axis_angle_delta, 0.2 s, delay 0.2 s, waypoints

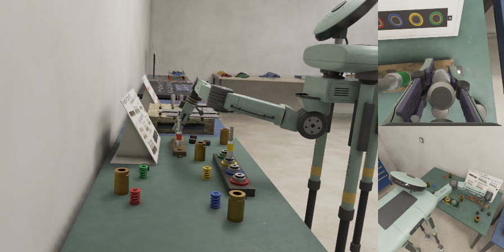R 710 -471 78, 42 -4 -91, -9 -100 0, 24. Base. Camera 806 1280 485, -9 -97 -22, -100 8 5

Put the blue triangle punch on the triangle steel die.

position: 0.0 0.0 0.5; rotation: -0.47 -0.38 0.80 0.6; gripper: 0.1
base: 0.0 0.0 0.0
